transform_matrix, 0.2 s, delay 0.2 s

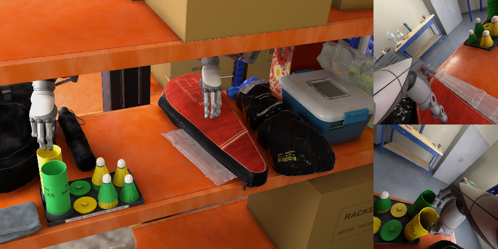R 676 -637 226, 6 -3 -100, 86 -50 7, 51, tips 13 17 134, 26 84 135, 7 84 135, -11 43 71. L 679 -64 187, 0 0 -100, -92 40 0, 104, tips 9 10 133, 25 -112 135, 6 -113 135, -11 -113 131. Base. Camera 1847 -938 1064, -69 47 -55, 53 84 5
right matrix: 0.506 0.861 0.062 0.676 0.863 -0.505 -0.031 -0.637 0.004 0.070 -0.998 0.226; gripper: 0.051; thumb: 0.013 0.017 0.134; index: 0.026 0.084 0.135; middle: 0.007 0.084 0.135; ring: -0.011 0.043 0.071
left matrix: -0.401 -0.916 -0.003 0.679 -0.916 0.401 0.000 -0.064 0.002 0.003 -1.000 0.187; gripper: 0.104; thumb: 0.009 0.010 0.133; index: 0.025 -0.112 0.135; middle: 0.006 -0.113 0.135; ring: -0.011 -0.113 0.131
base: 0.000 0.000 0.000

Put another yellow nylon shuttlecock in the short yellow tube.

right matrix: 0.503 0.862 0.061 0.690 0.864 -0.502 -0.030 -0.557 0.005 0.068 -0.998 0.225; gripper: 0.049
left matrix: -0.401 -0.916 -0.003 0.680 -0.916 0.401 -0.001 -0.063 0.002 0.003 -1.000 0.186
